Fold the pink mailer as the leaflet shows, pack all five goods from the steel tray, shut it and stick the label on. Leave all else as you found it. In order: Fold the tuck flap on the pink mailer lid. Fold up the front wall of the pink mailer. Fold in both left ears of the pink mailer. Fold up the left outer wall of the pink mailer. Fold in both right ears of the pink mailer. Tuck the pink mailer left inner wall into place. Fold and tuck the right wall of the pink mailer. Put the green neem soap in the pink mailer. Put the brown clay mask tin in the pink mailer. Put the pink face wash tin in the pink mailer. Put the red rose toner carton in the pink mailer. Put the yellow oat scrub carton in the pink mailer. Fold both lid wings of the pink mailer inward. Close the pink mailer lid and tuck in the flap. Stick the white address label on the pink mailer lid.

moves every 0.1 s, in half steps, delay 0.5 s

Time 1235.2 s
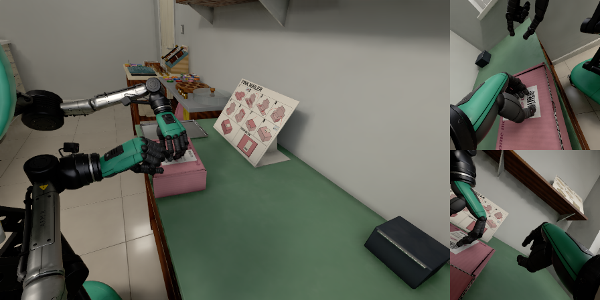C529 R468576362568561541555421528012t515528624i516566626m506543574r490540566l479539560e465577262 L462595402500600499437501578030t520476624i521432625m504431625r488430622l473428609e372564402

L533516512t490500499m500498500
L523518510t490500499
Lt490500499
Lm500499501
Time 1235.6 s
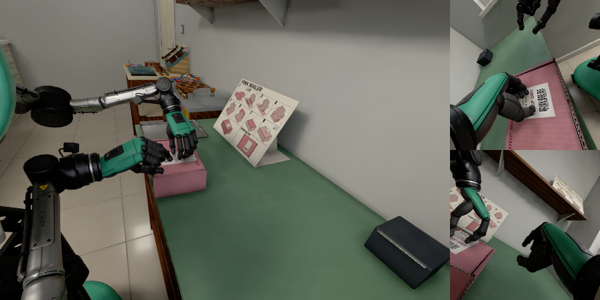C529 R468576362568561541555421528012t515528624i516566626m506543574r490540566l479539560e465577262 L470594405500600499437501578028t519475625i521432625m504432625r488430622l473428609e381560402

hold
R504498501t500498500i499503499 L502512504t490504500i500495501m500495501r500496500l500497500
R508486493t500492500i499508499 L502492501t491512500i500490501m500488501r500491500l500491500
R510474487t500487501i499514500 L500468500498500499500t493520499i500485500m500481500r500488500l500486500
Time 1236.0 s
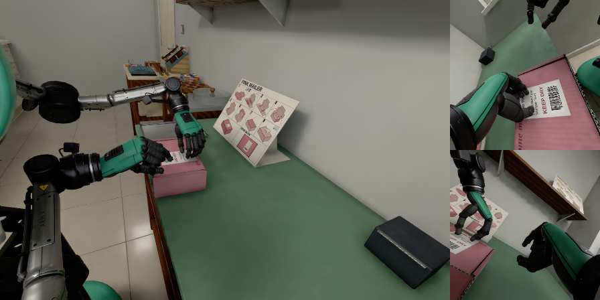C529 R468576362568561541555421528012t515528624i516566626m506543574r490540566l479539560e465577262 L475594407500600499437501578029t517475624i521432625m504431625r488430622l473428609e385557402

R503466502t500483500i500517500 L493448502t502521500i500483500m500480500r500483500l501487500
R496466519t500482500i500518500 L482446511500496497500t507516500i500484499m500485499r500484500l501489499e483490520
R494478518t500484500i500515500 L463456529498490496500t508508501i500490500m500493500e456488535
Rt500490500i500509500 L447466547498484496500l499495498e439494537
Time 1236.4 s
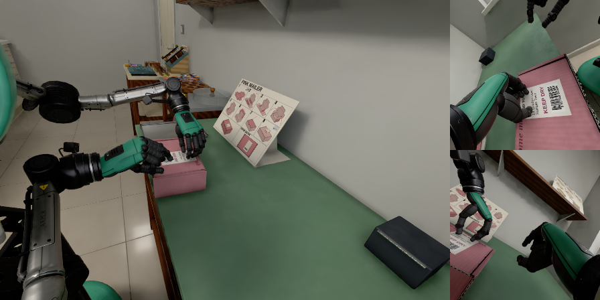C529 R468576361568561541555421528013t515527624i515567625m506543574r490540566l479539560e465577262 L475594407500600499437501578031t510475624i521429626m504429625r488428622l473427609e385557402

L437470557497482498500l499496499
L434472558495482496500t501500500
L434472558496482495500l500499500
L434474561498480496500l500499500
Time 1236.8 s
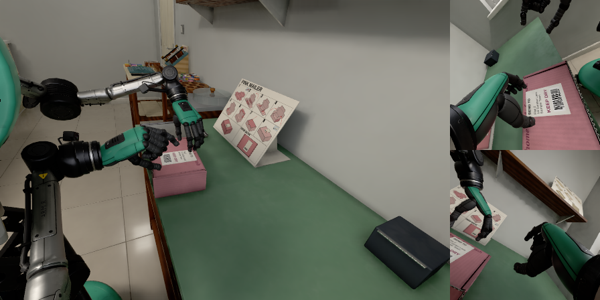C529 R469569363568561540555421528043t515507624i515587625m506543574r490540566l479539560e465578263 L473584409502600499435502576075t511498624i521409625m504407625r488409622l473410609e383556404

R500500500 L434474561498480496500
L434474561498482496500
L433472559498482496500
L434472561498480496500
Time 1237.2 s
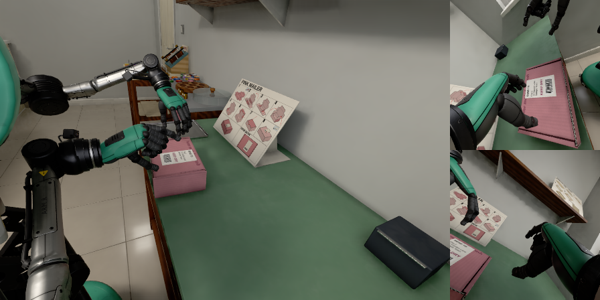C529 R469569363568561541555421528053t515500624i515593625m506543574r490540566l479539560e465578264 L457577423506600497425507565078t515500625i521407626m504406626r488407622l472405607e365556411

L435474559498480496500
L439476554497482498500
L462484534498490499500
hold
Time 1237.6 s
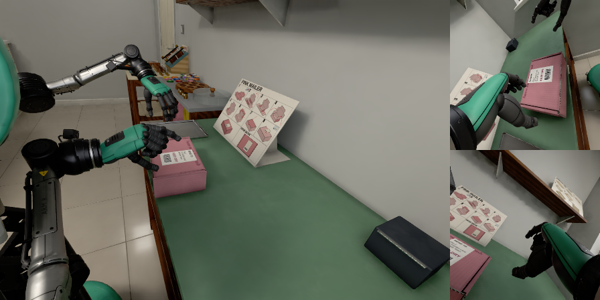C529 R469569363568561541555421528053t515500624i515593625m506543574r490540566l479539560e465578264 L445572434510599497417510555078t515500625i521407626m504406626r488407622l472405607e356556413

L500500500
hold
hold
hold
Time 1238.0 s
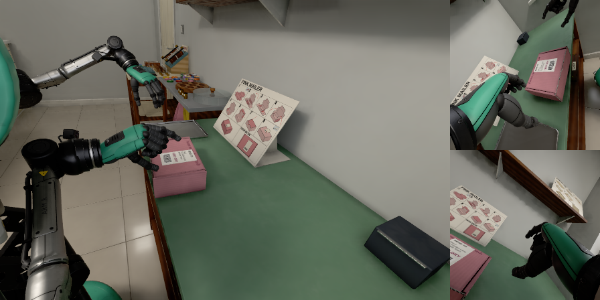C529 R468569363568561541555421528053t515500624i515593625m506543574r490540566l479539560e465578264 L431566446514599497410514542078t515500625i521407626m504406626r488407622l472405607e345554414

hold
hold
hold
hold
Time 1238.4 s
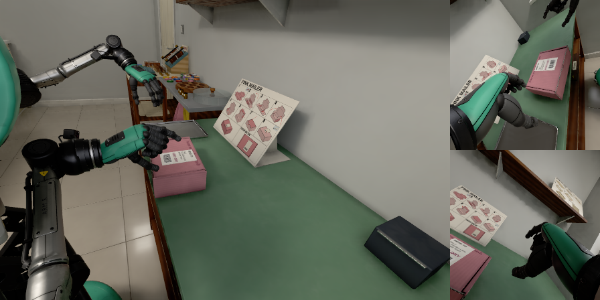C529 R469569363568561540555421528053t515500624i515593625m506543574r490540566l479539560e465578264 L431566447514599497410514542078t515500624i521407626m504406626r488407622l472405607e344553414

hold
hold
hold
hold
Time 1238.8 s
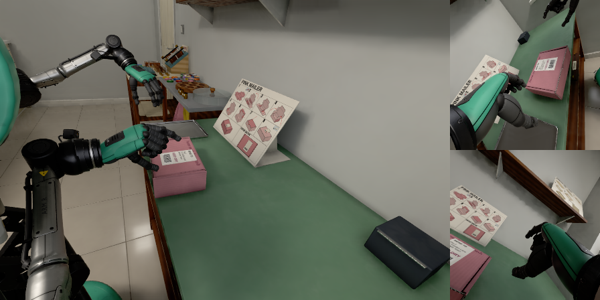C529 R469569363568561540555421528053t515500624i515593625m506543574r490540566l479539560e465578264 L431566447513599497410513542078t515500624i521407626m504406626r488407622l472405607e344553414

hold
hold
hold
hold
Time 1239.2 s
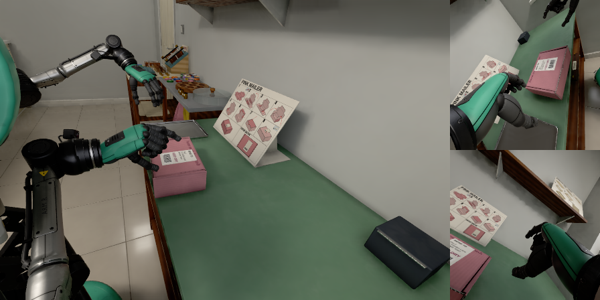C529 R469569363568561540555421528053t515500624i515593625m506543574r490540566l479539560e465578264 L431566447513599497410514542078t515500625i521407626m504406626r488407622l472405607e344553414

done
